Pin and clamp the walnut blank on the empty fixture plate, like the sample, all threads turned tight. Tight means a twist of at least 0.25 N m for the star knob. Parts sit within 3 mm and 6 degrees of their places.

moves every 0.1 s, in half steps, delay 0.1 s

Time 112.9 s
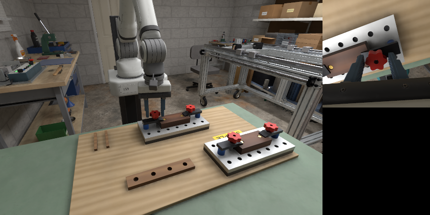C528 R493579384500600500401500490045e470449440

R500500500500376500500
R500500500500374500500
R500498500500374500500
R500500500502376499500
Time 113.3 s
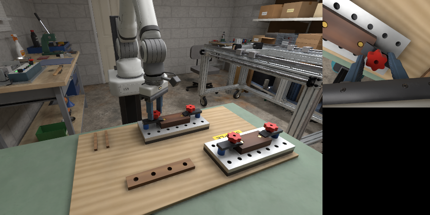C528 R493579384500600500455500411045e470449440

R500500500502376499500
R500500500500376500500
R500500500500376500500
R501500502500386500500
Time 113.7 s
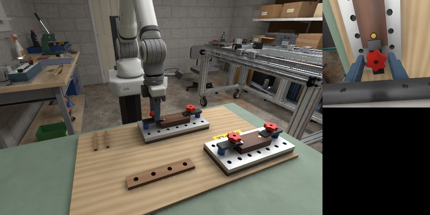C528 R493579384500600501530501404045e470450440

R500500500500404500500
R498498501499432498500
R498498501499460498460
R500500500500482500460
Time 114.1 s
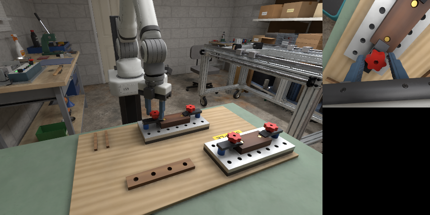C528 R493579384500600500589500454045e470449440

R500500500500494500460
R500500500500500500463
hold
hold
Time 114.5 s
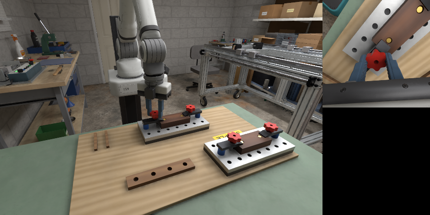C528 R493579384500600500592500461034e470449440

hold
hold
R500500500500544500500
R500500500500590500500
R500500500500616500500
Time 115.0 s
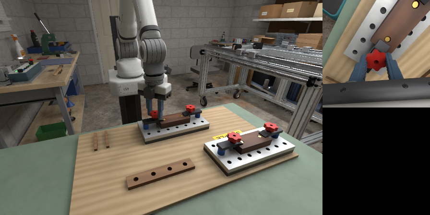C528 R493579384500600500583500444033e470449440

R500500500500622500500
R500500500500624500500
R500500500500626500500
R500500500500626500500
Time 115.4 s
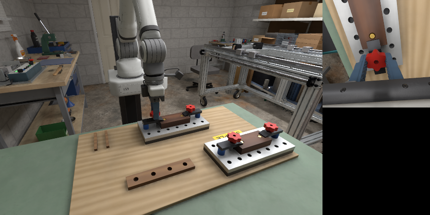C528 R493579384500600500522500403033e470449440

R500500500500626500500
R500500500500624500500
R500500500500624500500
R500500500501626502500
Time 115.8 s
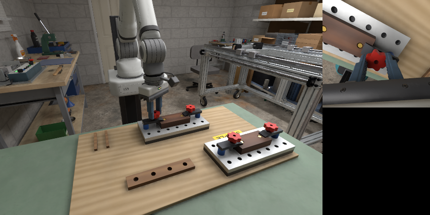C528 R493579384500600500430500428033e470449440

R501500502501626502500
R501500502500626500500
R501500502500626500500
R501500502501626502500
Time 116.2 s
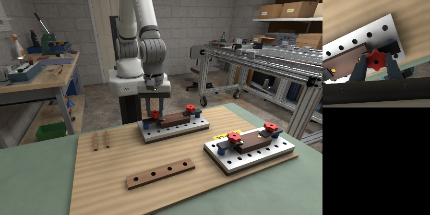C528 R493579384500600500400500509033e470449440

R501500502501624502500
R501500502501624502500
R501500502501626502500
R501500502501626502500
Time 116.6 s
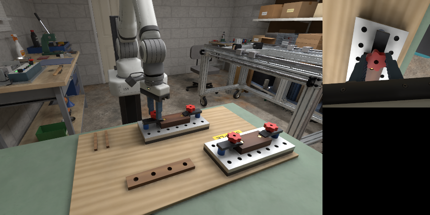C528 R493579384500600500444500583033e470449440

R501500502500626500500
R501500502500626500500
R501500502502624499500
R501500502502612499500
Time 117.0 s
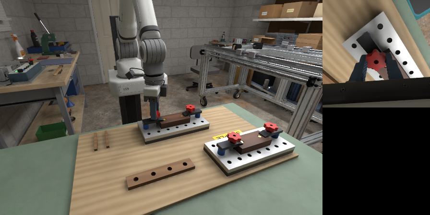C528 R493579384500600500529500596033e470449440

R501500502500596500500
R500500500500568500500
R500500500502542499512
hold
